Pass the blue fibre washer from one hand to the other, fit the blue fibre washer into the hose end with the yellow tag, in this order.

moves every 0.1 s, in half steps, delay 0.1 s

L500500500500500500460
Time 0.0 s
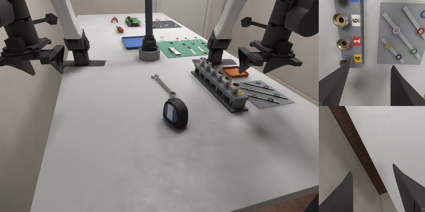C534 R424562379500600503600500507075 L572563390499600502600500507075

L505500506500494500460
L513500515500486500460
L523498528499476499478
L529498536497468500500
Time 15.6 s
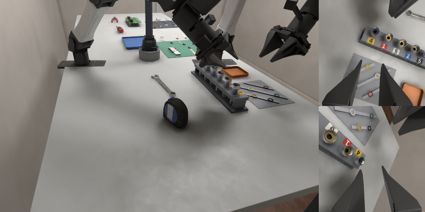C534 R555553386572565477563424483037 L580554392454586478457500590036

R507516499480482507500
R507518496475476509500
R504518496473474508500
R506518497473474508500
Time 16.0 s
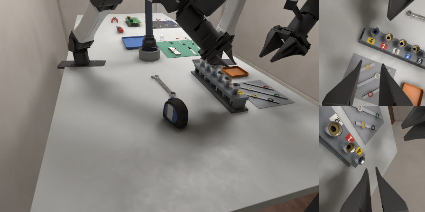C534 R556555385572566477568426503004 L580554392454586478457500590036

R507518499474474510500
R509516498471474510500
R509516498471474510500
R506518497473474508500
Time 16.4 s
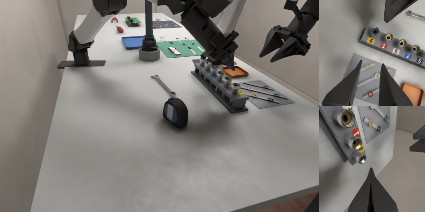C534 R557558384572566477569434529000 L580554392454586478457500590036

R507518496473474508500
R506520495474474510500
R510520496475476509500
R509522498478482506500
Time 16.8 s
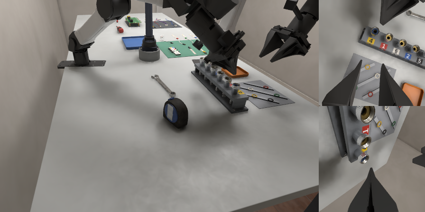C534 R558561383572566478565445552000 L580554392454586478457500590036

R511526498487488504500
R513528496493492501500
R511518498
R506508500
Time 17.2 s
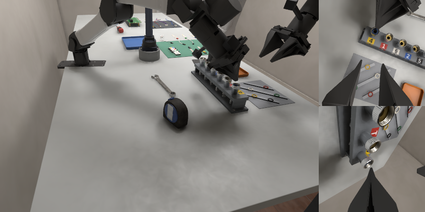C534 R560565382573565478562451561000 L580554392454586478457500590036

hold
hold
R507512502499494501500
R510518502500490503500
R510520505
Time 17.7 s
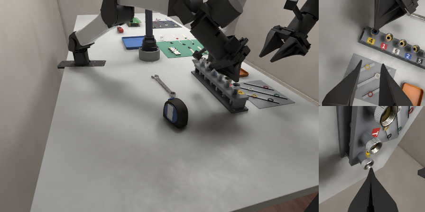C534 R561566382573565479561452563000 L580554392454586478457500590036

R507516507500494500500
R505512506
R503510503501498501500
R497528503503500506500
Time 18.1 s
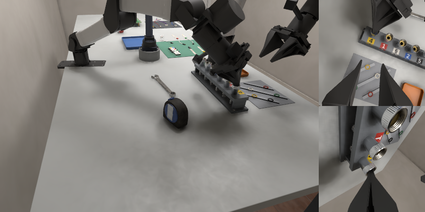C534 R562568382573565481559452565000 L580554392454586478457500590036

R493546507505500512500
R491550508
R491548508505500512500
hold
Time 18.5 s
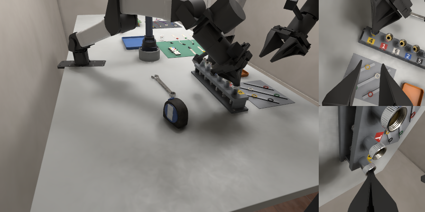C534 R562568382573566481560452565000 L580554392454586478457500590036

R491550508
R490544507
R489512502501500504500
R487480501499500499500
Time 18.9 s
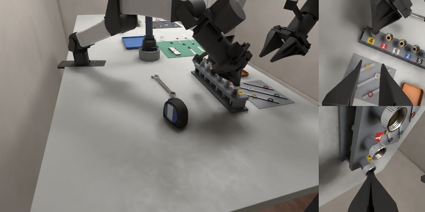C534 R562568382573566481560452564000 L580554392454586478457500590036

R484474503506504497500
R487470501510510496500
R486466499516516494500
R485460498520520493536
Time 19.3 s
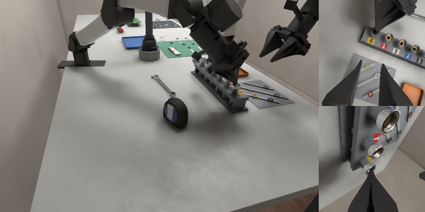C534 R559566383573566482562448559000 L580554392454586478457500590036

R485460498522522491500
R486466499522522491500
R484472503523522493500
R487476504524520494500
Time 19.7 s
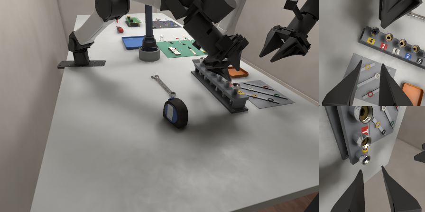C534 R557560382574565480566437541036 L580554392454586478457500590036

R487478504523518493500
R489480502519516494500
R491482502513512496500
R496482501510508496500
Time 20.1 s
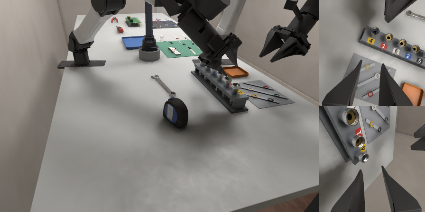C534 R554557383573565481568430523036 L580554392454586478457500590036

hold
R496492501501502499500
hold
hold
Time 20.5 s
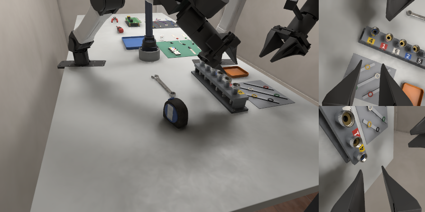C534 R554556384574565481568429519036 L580554392454586478457500590036

hold
hold
hold
hold
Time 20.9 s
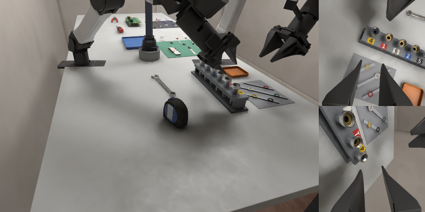C534 R554556384573565481568429519036 L580554392454586478457500590036

hold
hold
hold
hold
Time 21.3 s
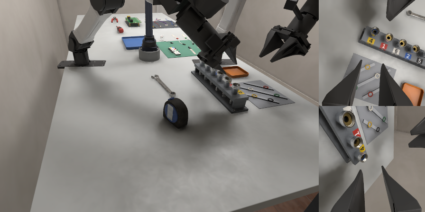C534 R554556384573565481568429519036 L580554392454586478457500590036

done
